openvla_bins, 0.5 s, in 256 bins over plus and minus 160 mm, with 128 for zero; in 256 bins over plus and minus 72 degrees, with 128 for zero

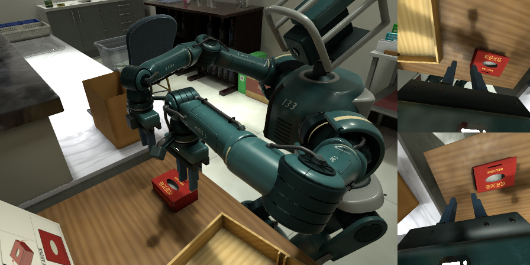R -148 36 826, 6 83 55, 60 41 -69, 35. L -26 118 686, 3 85 53, -61 -40 68, 33. Base. Camera 600, -6 -84 -54

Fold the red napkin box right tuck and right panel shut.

128 126 127 128 128 128 186 129 126 127 128 128 127 186 128 128 128
